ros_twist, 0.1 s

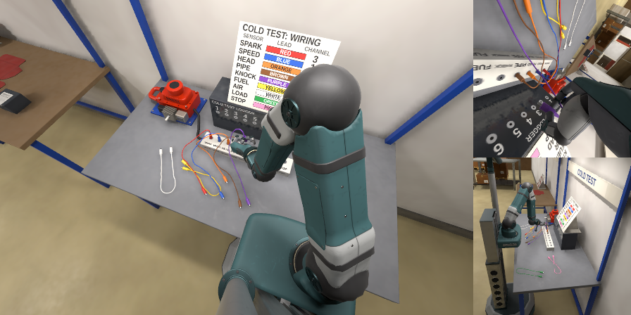R 440 325 193, 96 10 -27, -18 94 -28, 1, tips 19 35 106, 19 57 108, 7 45 62. Base. Head 21 61. Camera 1 196 840, 45 17 -88, 35 -94 0

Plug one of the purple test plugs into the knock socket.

twist: {linear: {x: 0.098, y: -0.001, z: -0.089}, angular: {x: 0.96, y: -0.12, z: -0.28}}
gripper: {position: 0.000}
thumb: {thumb_x: 0.000, thumb_y: 0.000, thumb_z: 0.000}
index: {index_x: 0.000, index_y: 0.000, index_z: 0.000}
middle: {middle_x: 0.000, middle_y: 0.000, middle_z: 0.000}
cmd_vel: {linear: {x: 0.000, y: 0.000}, angular: {z: 0.00}}
head: {pan: 0.00, tilt: 0.00}
